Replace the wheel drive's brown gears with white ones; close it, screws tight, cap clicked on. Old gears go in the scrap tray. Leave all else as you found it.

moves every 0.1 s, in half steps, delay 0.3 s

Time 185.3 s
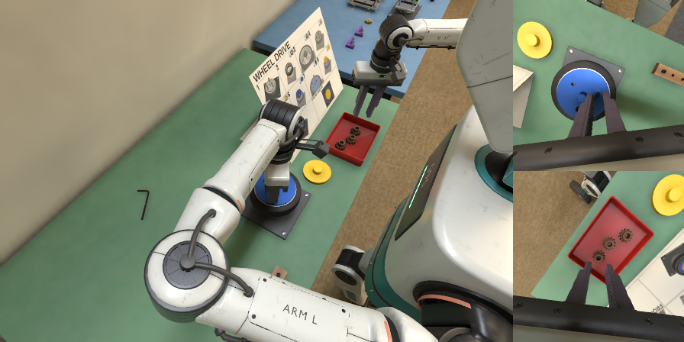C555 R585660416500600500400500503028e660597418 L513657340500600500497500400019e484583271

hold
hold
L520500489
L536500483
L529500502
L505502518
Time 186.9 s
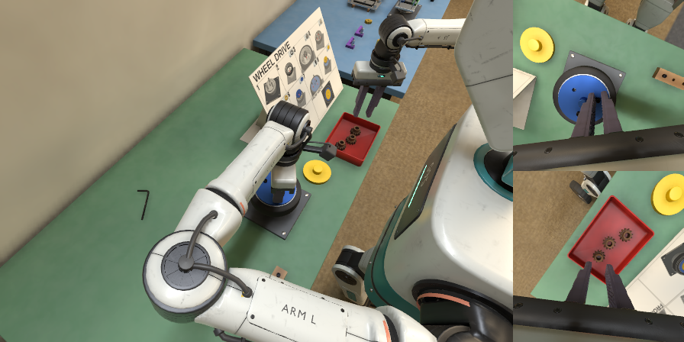C555 R585660416500600500400500503028e660597418 L517657340499600501498501400011e484582272

L472498496
L494498479
L521500479
L537500486
L528502504
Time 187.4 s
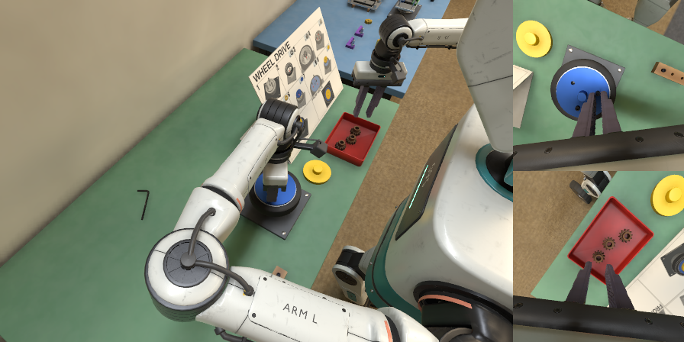C555 R585660416500600500400500503028e660596418 L513657340500600501498501400013e484582270

L505502520
L477502520
L463500514
L472498496
L494498479
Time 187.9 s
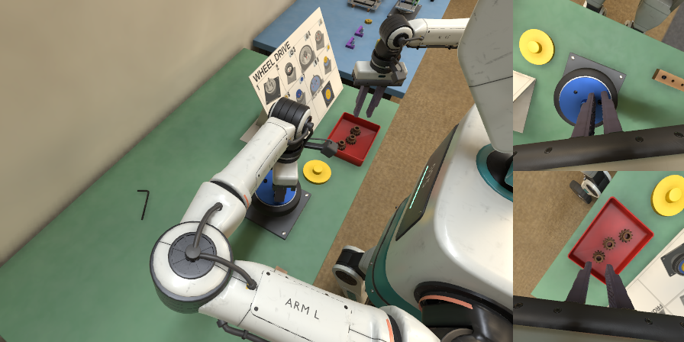C555 R585660415500600500400500503028e660596418 L516657340500600498498498400013e485582274

L521500479
L537500486
L529502502
L505502520
L479502521
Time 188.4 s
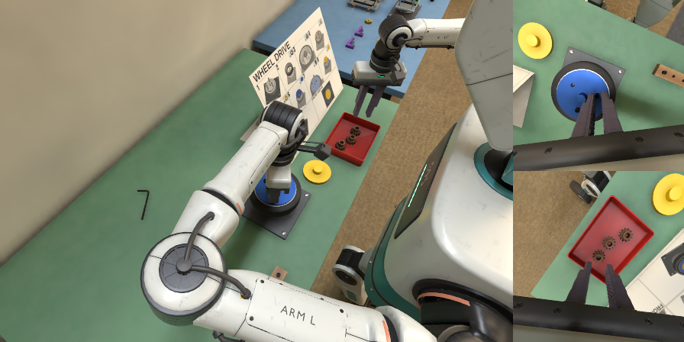C555 R585660416500600500400500503028e660596418 L516657340500600502498502400012e484582271

L463500514
L472498496
L495498480
L521498479
L536500485
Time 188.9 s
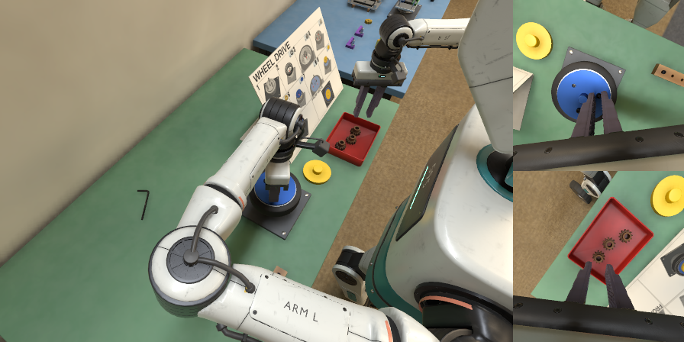C555 R585660416500600500400500503028e660596418 L513658340500600499498499400011e484583271

L529502502
L507502519e511494528
L479502521
L463500514
L474498497
